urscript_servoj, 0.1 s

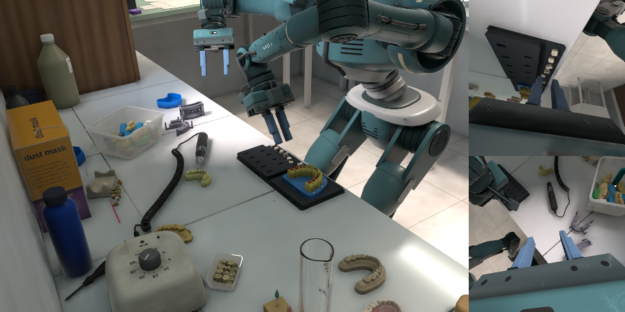R joints 78 76 -68 131 -82 61 -5, 396 -181 142, 32 54 -77, 86 -51 0, 50. L joints 109 7 -117 104 104 -98 -1, 371 102 48, -1 58 -82, -100 -1 0, 18. Torso joints 264. Base. Camera 895 838 515, -41 -77 -49, -87 50 -6
servoj([1.3679, 1.3216, -1.1792, 2.2867, -1.4304, 1.0673, -0.0825]) # right
rq_move(140) # right
servoj([1.8965, 0.1284, -2.0367, 1.8102, 1.8103, -1.7146, -0.0163]) # left
rq_move(214) # left
set_torso([0.264])
set_base([0.000, 0.000, 0.0000])

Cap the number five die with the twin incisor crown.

servoj([1.3669, 1.3225, -1.1796, 2.2868, -1.4305, 1.0657, -0.0837]) # right
servoj([1.8838, 0.1262, -2.0456, 1.8098, 1.7969, -1.7006, -0.0161]) # left
